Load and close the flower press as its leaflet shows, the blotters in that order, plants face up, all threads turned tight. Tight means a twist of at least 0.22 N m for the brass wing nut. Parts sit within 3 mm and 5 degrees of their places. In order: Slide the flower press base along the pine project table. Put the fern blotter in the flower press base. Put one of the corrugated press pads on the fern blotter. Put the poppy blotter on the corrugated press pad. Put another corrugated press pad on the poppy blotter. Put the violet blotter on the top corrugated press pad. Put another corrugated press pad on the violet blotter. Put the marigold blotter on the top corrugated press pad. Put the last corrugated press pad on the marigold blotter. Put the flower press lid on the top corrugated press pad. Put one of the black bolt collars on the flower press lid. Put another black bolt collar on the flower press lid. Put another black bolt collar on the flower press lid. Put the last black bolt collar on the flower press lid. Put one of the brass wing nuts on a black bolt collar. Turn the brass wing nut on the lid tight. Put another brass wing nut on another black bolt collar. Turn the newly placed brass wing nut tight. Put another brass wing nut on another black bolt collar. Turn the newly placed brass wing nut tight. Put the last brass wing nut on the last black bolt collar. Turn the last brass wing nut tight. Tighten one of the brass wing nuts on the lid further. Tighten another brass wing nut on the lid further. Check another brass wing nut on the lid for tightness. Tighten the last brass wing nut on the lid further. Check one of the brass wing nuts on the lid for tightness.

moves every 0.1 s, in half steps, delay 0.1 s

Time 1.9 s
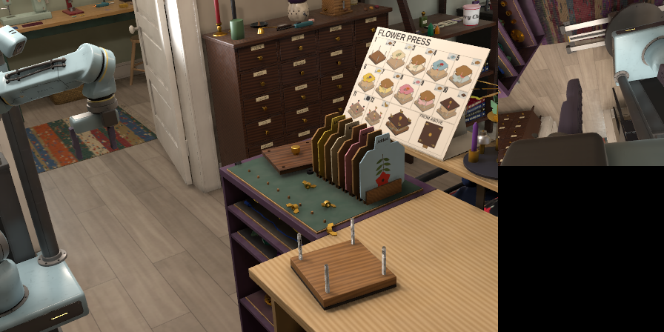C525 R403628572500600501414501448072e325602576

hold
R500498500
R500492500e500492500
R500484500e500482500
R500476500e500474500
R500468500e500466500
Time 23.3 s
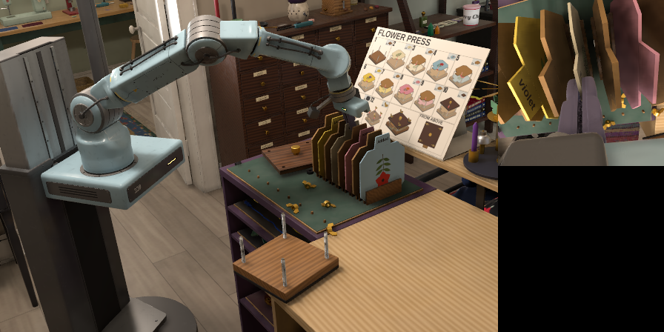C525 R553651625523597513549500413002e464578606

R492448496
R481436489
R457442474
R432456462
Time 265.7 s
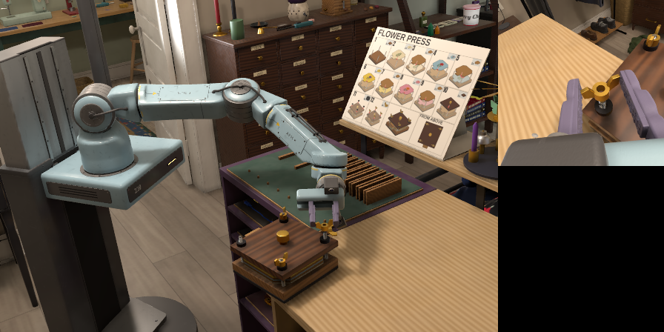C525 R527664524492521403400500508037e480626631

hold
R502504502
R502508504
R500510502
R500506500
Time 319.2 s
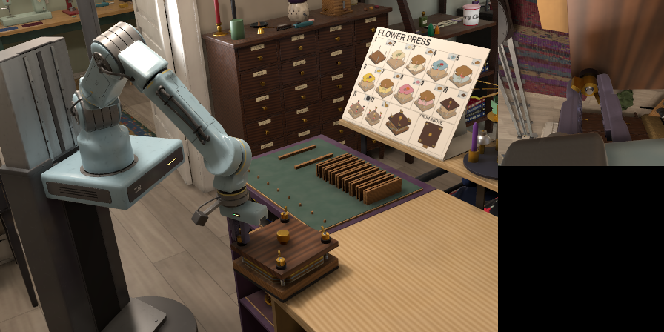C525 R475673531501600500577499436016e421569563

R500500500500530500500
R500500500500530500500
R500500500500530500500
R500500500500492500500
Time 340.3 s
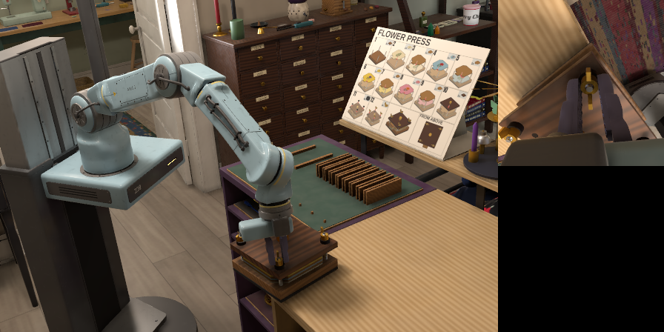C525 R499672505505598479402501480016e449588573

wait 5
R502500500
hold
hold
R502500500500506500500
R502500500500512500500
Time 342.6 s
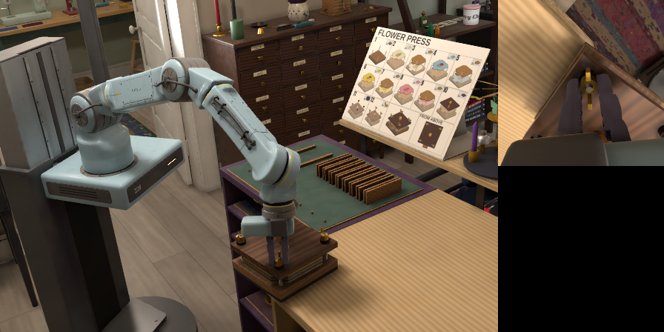C525 R499673505498598478400500509015e452592575

hold
R502500498500510500500
R502500498500522500500
R502500498500526500500
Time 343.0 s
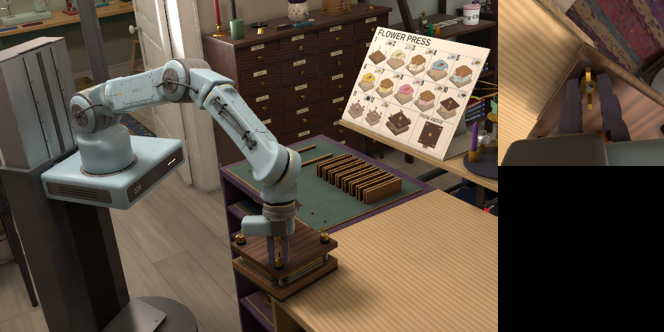C525 R499673505497598479401500514015e453593575

R502500498500522500500
R502500498498514500500
hold
R504500498500502498500
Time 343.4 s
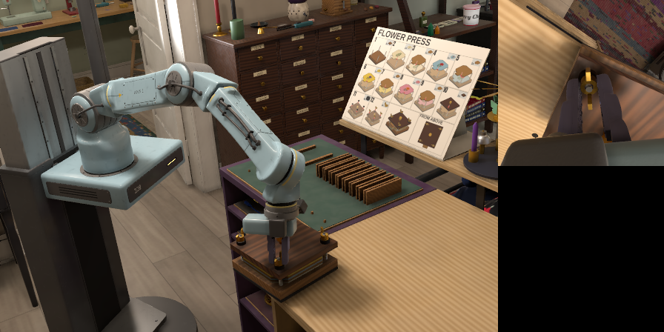C525 R499673504494598479404500527015e454595575

hold
hold
R502500498500510500500
R502500498500520500500
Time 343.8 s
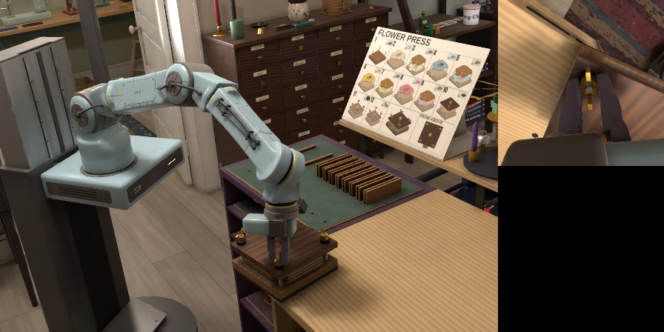C525 R499673504494598479404500529015e454595575

R502500498498524500500
R502500496498522498500
R502500498500514498500
hold
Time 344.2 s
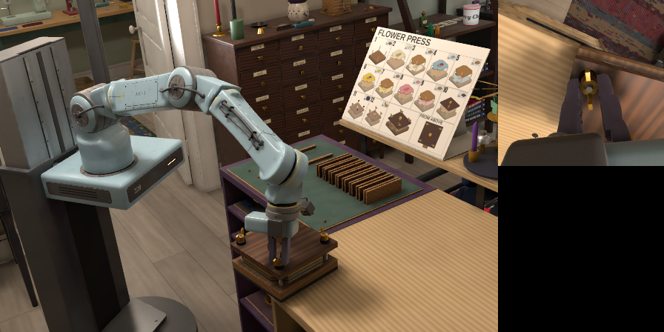C525 R498673504491598480410500543015e455598575

hold
R502500498500510500500
R502500496500520500500
R502500496500526500500
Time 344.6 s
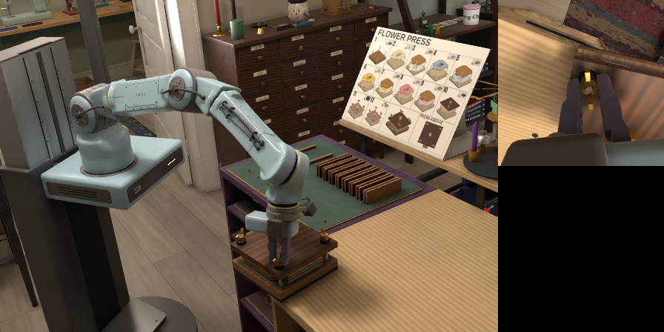C525 R498673504489598481412500548016e455599575

R502498496500526498500
R502498496498524498500
R502500498498522498500
R504500498500514500500
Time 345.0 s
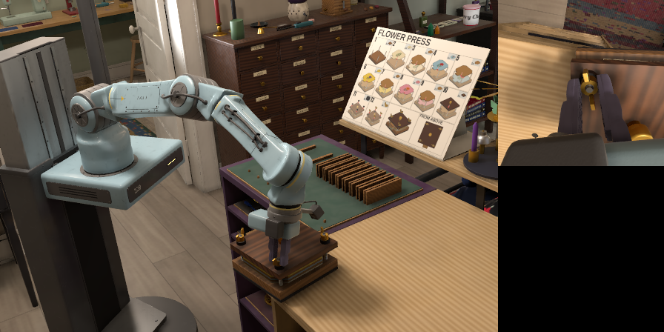C525 R498673504486598483424500565016e456603574

R504500498500506500500
hold
hold
R504500498500510498500
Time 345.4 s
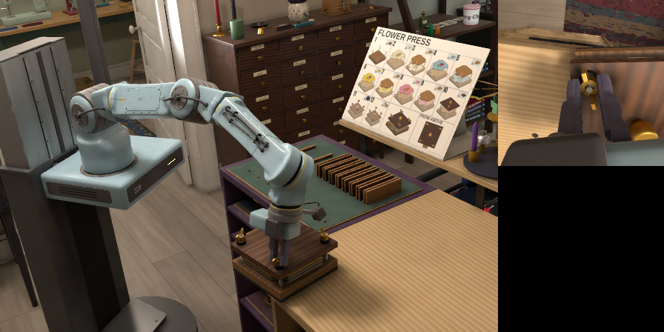C525 R498673504485598484425500567016e456605574

R504500496500520498500
R504500496498522498500
R504500496498522498500
R504500496500522498500
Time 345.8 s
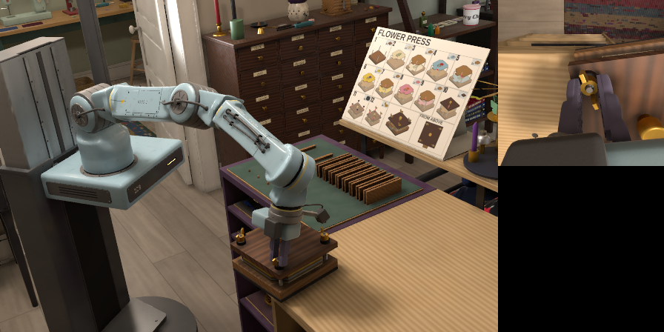C525 R498673503483598486435500576015e455607573

R504500496500520498500
R504500496498512498500
hold
hold
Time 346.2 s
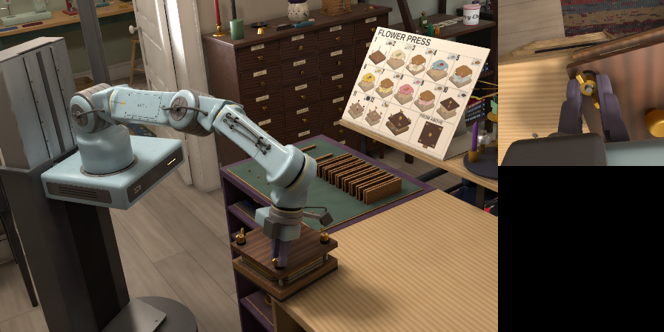C525 R497673503482598488445500583015e455611571

R500502500500500500500
hold
hold
hold
R500500500
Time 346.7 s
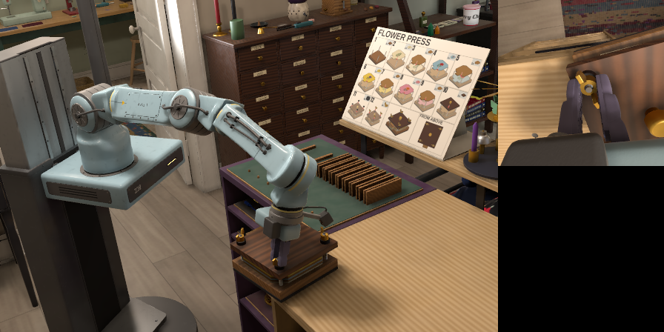C525 R497673503482598488445500583015e455610571

hold
hold
hold
R500500500500500500515
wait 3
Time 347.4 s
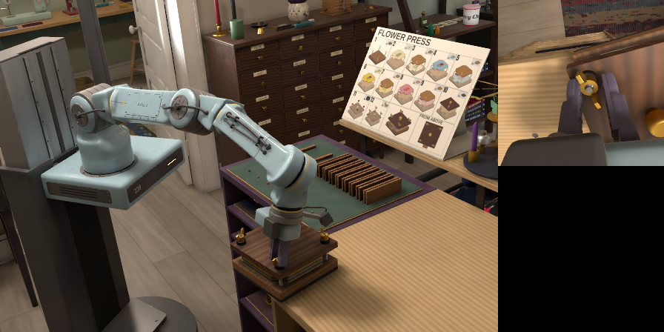C525 R497673503482598488445500583030e455610571

hold
hold
R504488498500494500504
R508476494500490500500
R506466494500492500500
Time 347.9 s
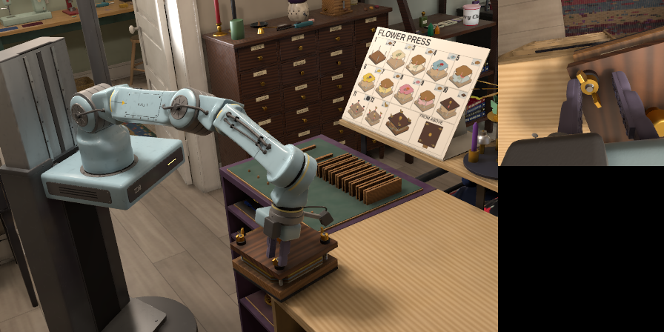C525 R498672503482598488443500582031e455610571

R502466494500494500500
R498476496504486500500
R492492496508472500500
R482500493516448501500
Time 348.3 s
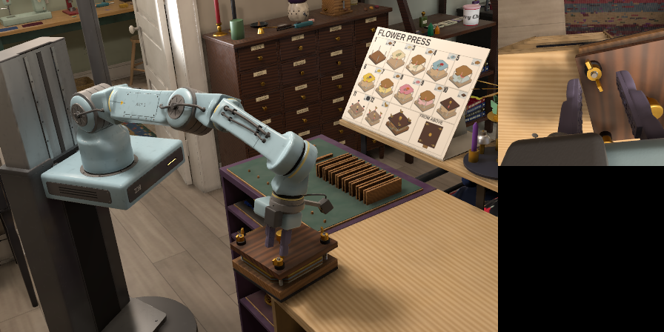C525 R498665502483598487437499578034e453609570

R478500493522426501500
R476500491524412499500
R478498495522406497500
R482500501522402495500
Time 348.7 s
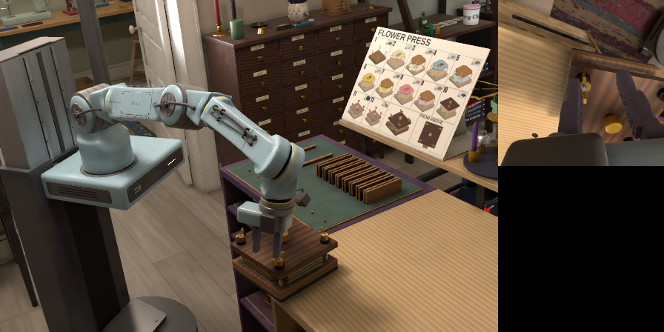C525 R494665500488599494407491537034e450605567

R486500503520402493500
R488504505515402489500
R494502506513402485500
R499502510511400485500
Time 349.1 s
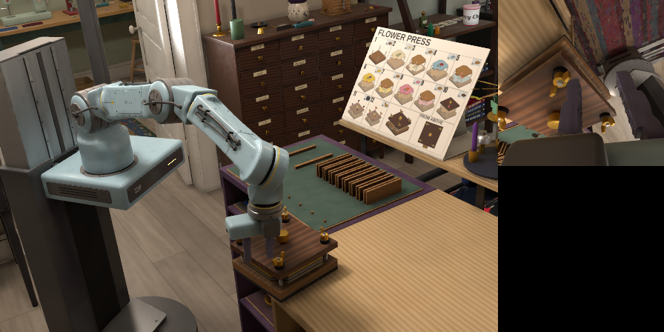C525 R491665501496600502407497464034e445599564

R501502512507398484500
R503502516505396480500
R507502514503396478500
R511502515499396476500
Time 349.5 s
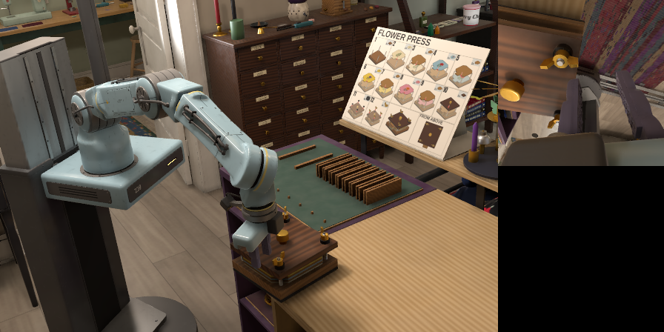C525 R491666503505600508458509410034e439594561

R513500517495398474500
R513496515493406476500
R513496513491420478500
R511498511493442484500
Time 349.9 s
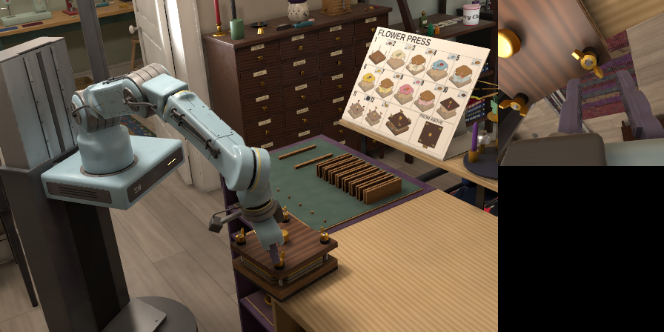C525 R493666507515598513533507406034e433591558

R506496508495464490500
R504500502498484494500
R500500500500496498500
hold
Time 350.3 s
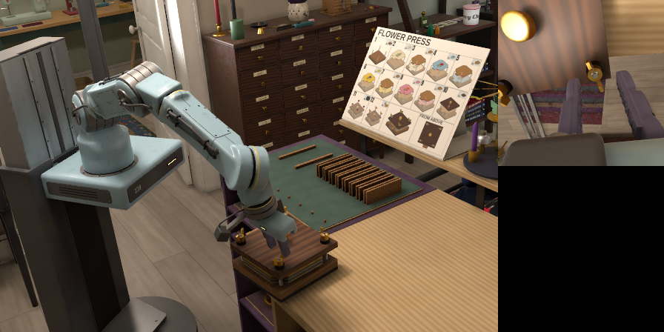C525 R495665508519597514561499420034e431590557

hold
R502520498500510500500
R504536498500518500500
R506536496
